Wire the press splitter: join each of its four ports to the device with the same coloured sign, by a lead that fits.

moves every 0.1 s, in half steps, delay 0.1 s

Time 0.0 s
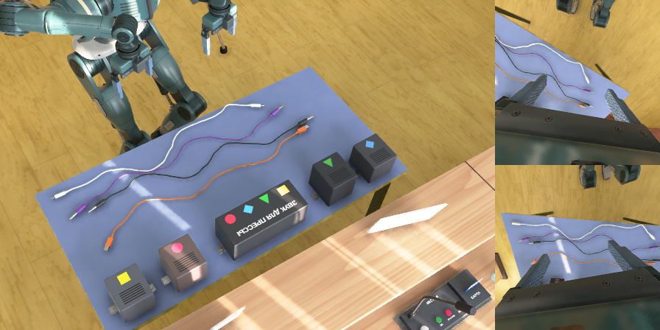C555 R431833549501600500563500577110e356779555 L492836598500600499563501578110e510794670

hold
B504499496
B515497485
B529493470
B543489456
B553486447
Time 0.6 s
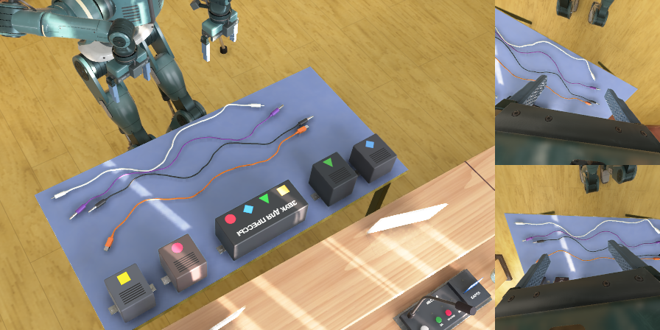C555 R429833542501600500568500574110e355779553 L493835587500600499567501574110e514794661

B558484441
B558484440
B555485444
B548487452
B536490463
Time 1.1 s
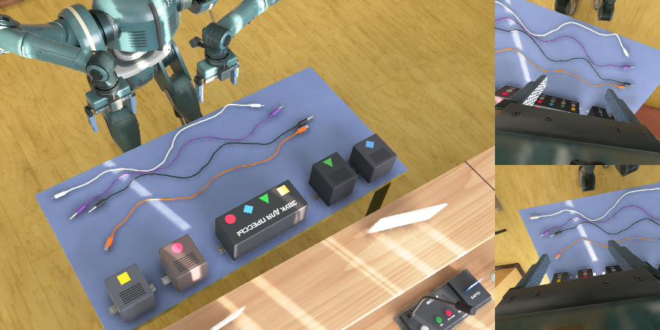C555 R419833510501600500582499557110e348779537 L491836540500600500582500557110e528794604

B522494477
hold
hold
hold
hold
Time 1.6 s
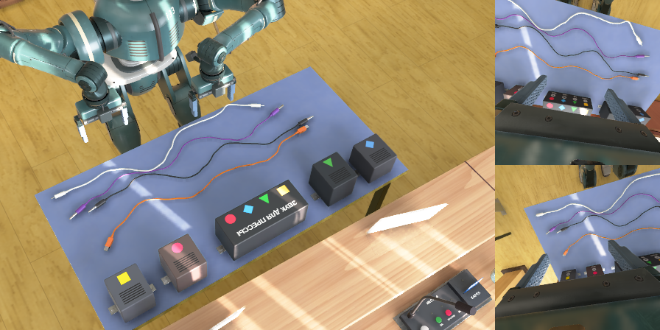C555 R416833506501600500584500553110e346779535 L489836533500600500584501554110e529794594

hold
hold
hold
R496502498500504498500 L523500506500496502500
R494506495503506494500 L549500513500492504500
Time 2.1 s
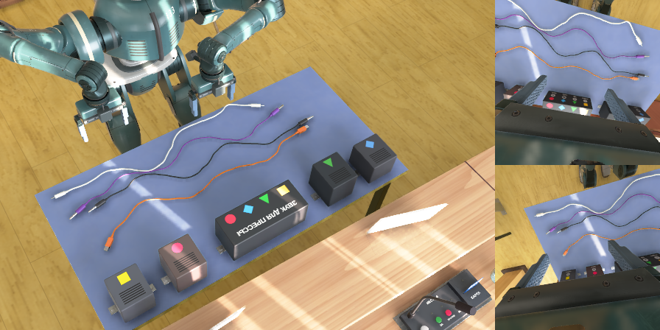C555 R416833506501600500585500553110e346779535 L489836533500600500584501554110e529794595

R494508495503510488500 L578502522497488506500
R496512496506512485460 L594506528497484510460
R499518494508516481460 L599512530497478514460
R507524491511518475460 L597520530494472519460
R514530485516526465460 L583530517487466527460e554540576
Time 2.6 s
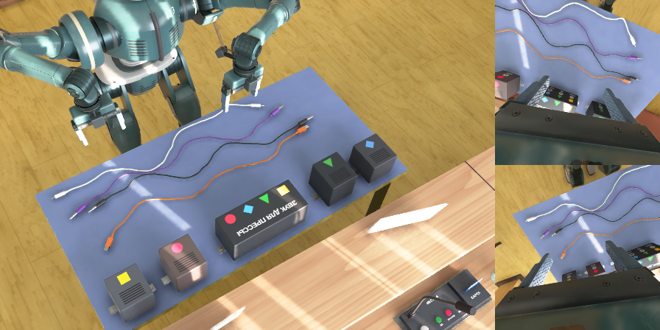C555 R415837504514599504589486543097e340784535 L511837539491599496575510566097e541799607

R514536483519532456464 L564534501480458536464e547544571
R504542480521538452500 L542536482478454540500
R494544477521542452500 L531534471478454542500
R492544477521540456500 L527530473478458540500
R498544478518536458500 L531528477480460536500
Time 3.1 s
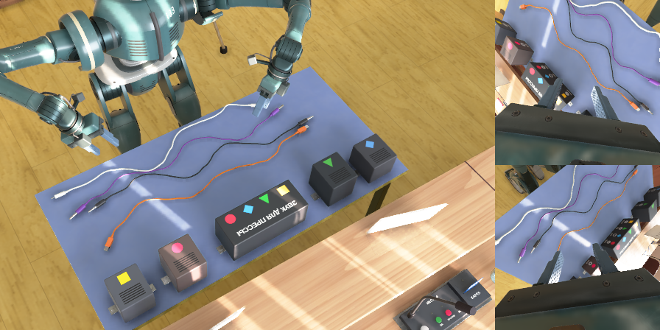C555 R416846499554584509583445508056e326806535 L525846536465589470536542583056e552811624

R509544473518534462500 L530526481482462534500
R520542466520532464500 L530524481483462532500
R526536462519532470500 L532522481481462532500
R528532467519530474500 L534522481481462532500
R519528470517532476500 L532522483483462532500
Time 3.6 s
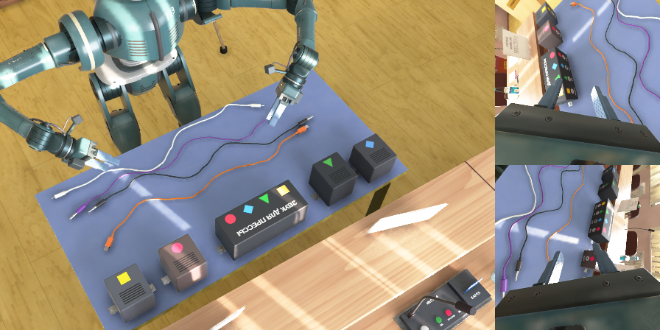C555 R420856490579561502559423475056e319830538 L533853531456569442491561579056e556823636

R509526471517534476500 L532520483485464531500
R505524474516534478500 L530518485485466529500
R505524474516534480500 L531518487485464527500
R509522471518538478500e497524514 L535520490485458531500e499516532
R512518465521540474500e497508508 L539522488484454535500e499516530
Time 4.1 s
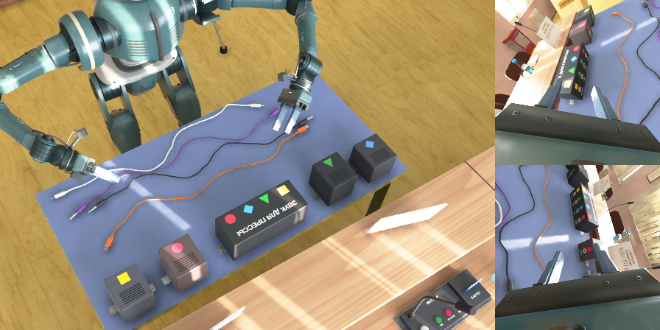C555 R423863482589542482527420446056e318842543 L543858527465545418446562557056e557831647

R510510461521544474500 L545524491484448537500e498516524
R506502458521544474500 L543524492484448535500e498506518
R503498470516532482500 L532516497489462525500
R502500484509516491500 L516508498495478514500
R501500490505510494500 L510502497497488508500
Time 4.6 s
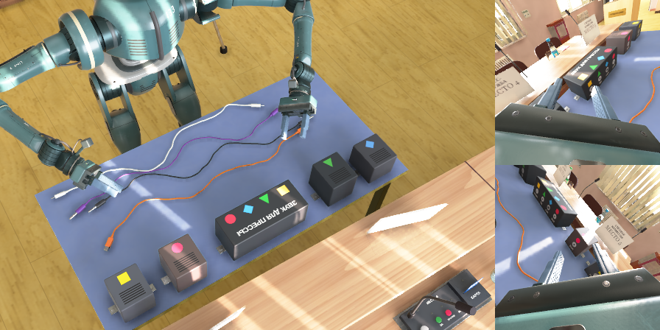C555 R424865474587530461494428431056e318838542 L551863526487530405417549527056e556833651

R501500492504510496500 L508502499497490506500
R501500492504508496500 L508504501497490506500
R501500492504508496500 L506504499497490506500
R499500490505510494500 L506504499499490506500
R501502492505508494500 L510504499499488506500
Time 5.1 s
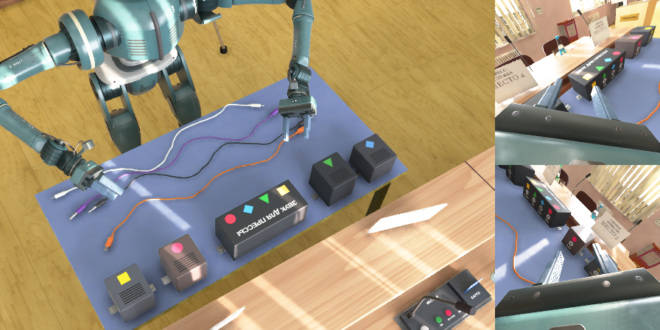C555 R424865472585529456486431429056e318834540 L553864525494527404412545518056e557828650

R499498492503508494500 L510504501497488506500
R499498492503508494500 L510506501497488506500
R499504486509516493500e507476487 L516508502497480514500
R499506474517530488500e515462475 L528510503496462524500e500478482
R496512463526542485500e521458468 L537516508495448530500e500490480
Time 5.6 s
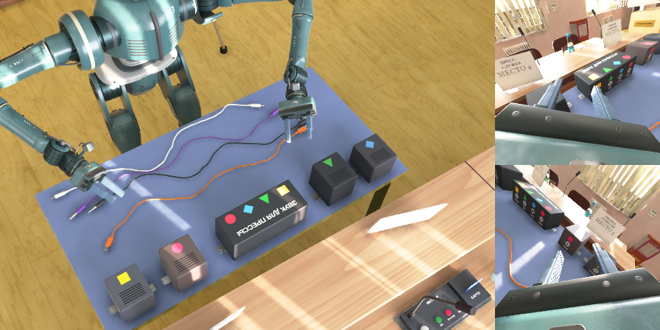C555 R424865469582526449474436427056e319830539 L557865526507524403407536503056e557821647

R496516465530546483500e528466467 L541518514499440532500e502504482
R493514467528546481500 L538522520498438534500e502514482
R491514471528546483500 L534520524500438534500e500514478
R489516473528546485500 L531520529501438532500
R489520475530546485500 L527518535501438530500
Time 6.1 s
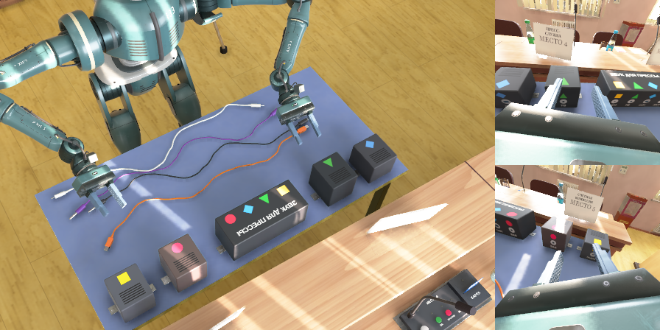C555 R423869461560531427437463432056e326821530 L566870530548531418412508452056e557822642

R488520479530546485500e554448461 L522516539501436530500
R486520482528546487500e558448464 L520516542503436530500
R485520486527548489500e556458468 L515518548503436528500
R483526492529548489500 L507524553503436526500
R484534496531546489500e561472472 L500534556503436526500
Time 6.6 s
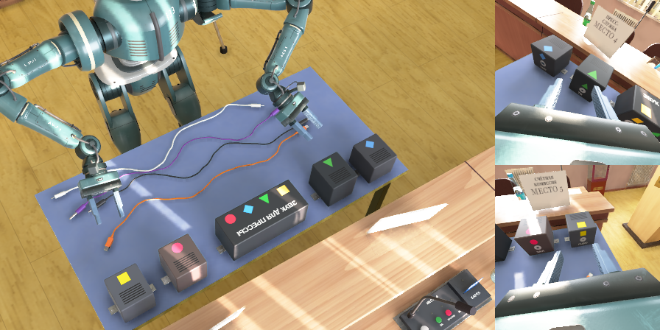C555 R420874456532546417410487458056e339810521 L571875541574549454452490413056e556822633

R484548500531546491500e567466473 L496548560505436527500
R483556506533548493500e579468472 L489558563507436527500
R483560510533548495500e579472476 L483560567507434525500e490514463
R484560516533548495500 L477558566508434523500e491518467
R484560520533550495500 L473558568510436523500e491526471
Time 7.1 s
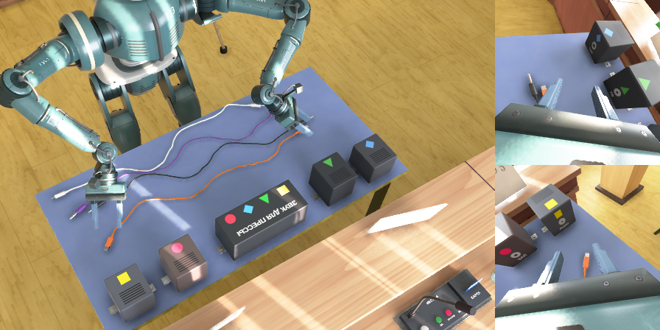C555 R415890458499570429400501502056e360803513 L567890559571570506517491402056e553827621

R488552523531546495500 L472554559508442521500
R492540521522534498500 L475540546507454515500
R494526515514520499500 L483526528505472509500
R497512508506510499500 L491512513502488504500
hold
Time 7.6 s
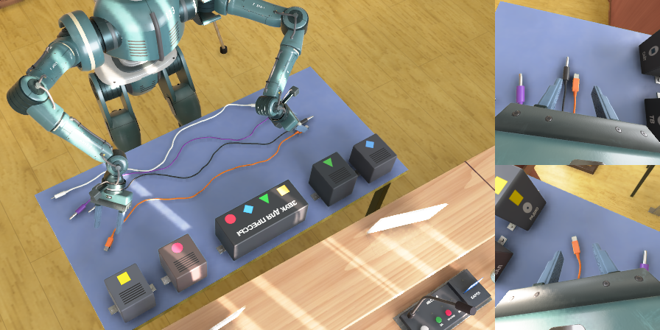C555 R413899462484582445404500529056e367805511 L562899569556576532550500413056e552832619

hold
hold
R484482502
R463460504
R437444507 L500498500
R418440512502498500500
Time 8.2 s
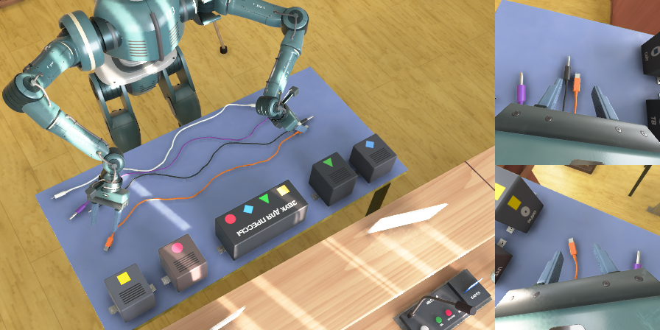C555 R410895463483582445404500529056e363803512 L562899569556577532550500413056e552832619

R406446514
R404456516e381522562
R420472514
R443484510
R471494505
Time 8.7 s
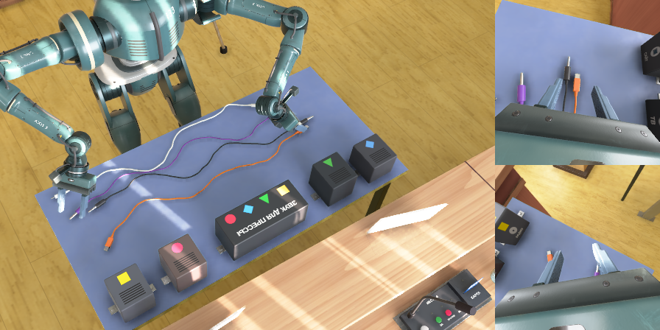C555 R385882466484582445404500528056e332806528 L562899569556577532550500413056e552832619

R490498501
hold
hold
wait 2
R496498500500502500500
R488498499500504500500
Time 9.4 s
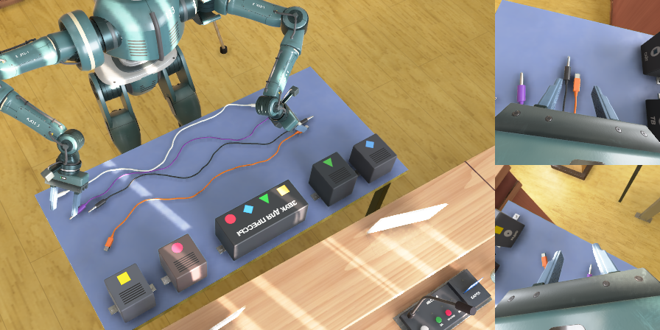C555 R383881467483582445404500528056e331807529 L562899569556577532550500413056e552832619

R482498498500504500500
R476498498498506500500e489504511
R472500497498508498500e489502513
R470500499500510498500
R466502500500512498500
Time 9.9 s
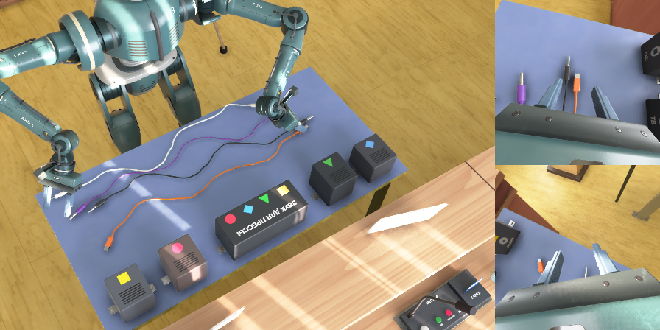C555 R377881466481582445406501534056e328808532 L562899569556577532550500413056e552832619

R464504500500512498500e482516514
R466506500500512498500e484512514
R468508503500514496500e482518516
R469514507502514496500e480528516
R473518507503512494500e482532514
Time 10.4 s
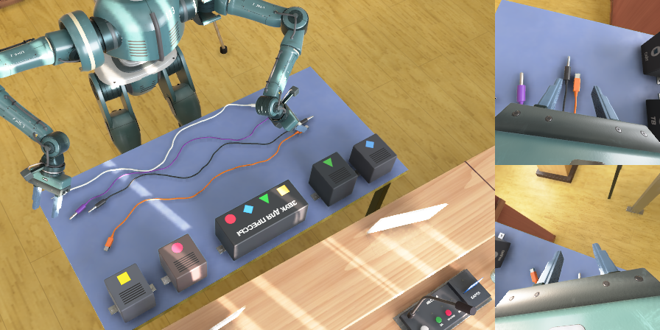C555 R368882466477583448411503545056e323813536 L562899569556577532550500413056e552832619

R481522508503510494500e485534512
R491524507505510494500e487538509
R499526508505508492500e494540503
R507528509505506492500e496542500
R517526508505504492500e502540496
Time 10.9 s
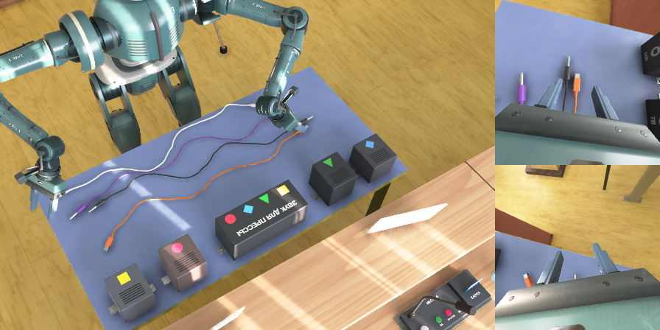C555 R365888468478586453415507552056e320822538 L562899569556577532550500413056e552832619

R527528507507502495500e505544490
R536524504505498494500e510542485
R542522502505496494500e514538483
R548516501505494494500e520534478
R554510500502494496500e525522472
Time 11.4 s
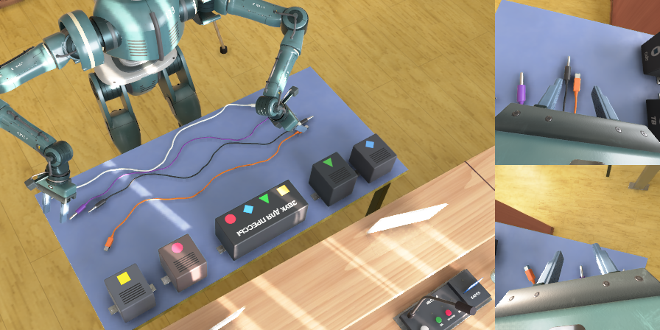C555 R373895470483589457415509552056e321833536 L562899569556577532550500413056e552832619

R557506496500492498500e529522471
R557500494500490500500e531516469
R557498496500488502500e531510469
R555492494498488504500e531502469
R553488493498488504500e533498469
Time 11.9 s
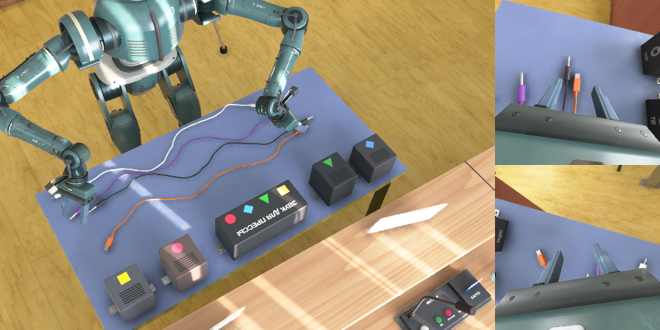C555 R389895469487589456411509544056e330838527 L562899569556577532550500413056e552832619

R549484493497488506500e535494469
R543480492495490506500e529490475
R537478490493490507500e531486475
R533478489493490507500e526484479
R529478491493492507500e526486481
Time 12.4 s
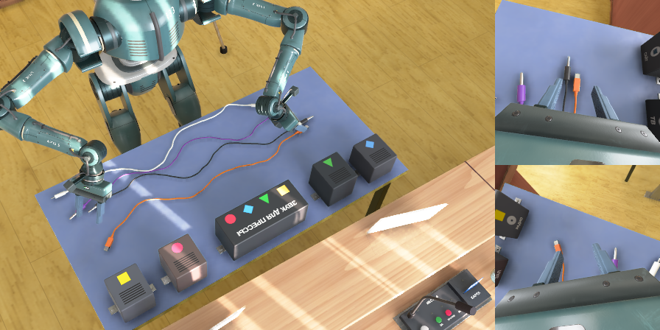C555 R400891467486587452407505536056e337836521 L562899569556577532550500413056e552832619

R523478490493494507500e520480484
R519478492495494508500e520484486
R517480492495494506500e513482489
R513484493495496506500e513488491
R509486495496498504500e511490493
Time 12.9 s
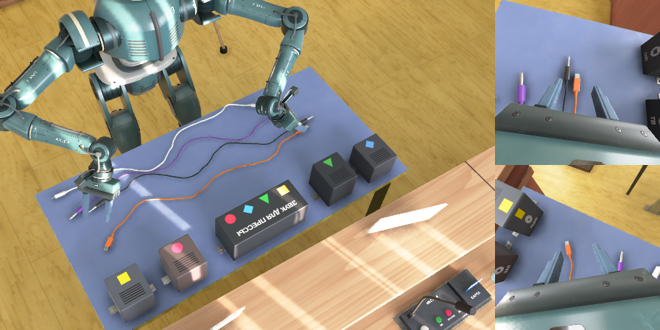C555 R405886464484583447405501530056e343831517 L562899569556577532550500413056e552832619

R506490497498498502500e504490496
R502496498498498502500
hold
R500500500
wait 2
R518540498494500501500
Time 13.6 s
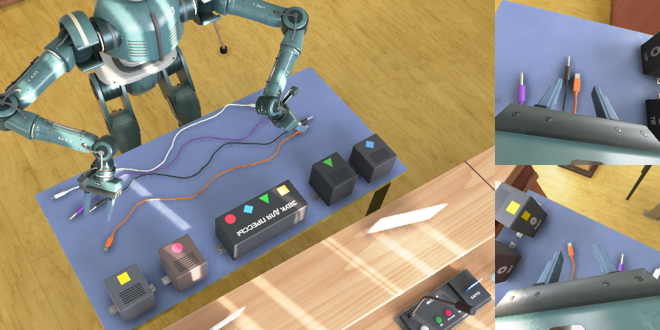C555 R406884464483582445404500529056e344830516 L562899569556577532550500413056e552832619

R537576496490500503500
R539578496490500503500
R527552495492500501500
R512526497494500501500
R504510500
